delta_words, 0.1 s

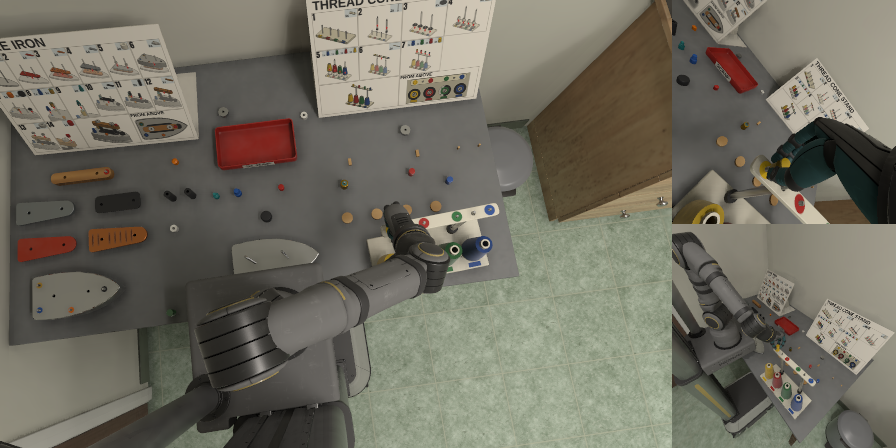R 114 873 170, 4 100 0, -19 0 98, 7, tips 12 27 105, 18 45 105, 3 49 105. Base. Camera 1095, 0 98 20, 100 0 0

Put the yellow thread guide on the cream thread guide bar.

R left 2 down 1 tipaway 2 tipright 7 close 7t502515495i499490496m501495498
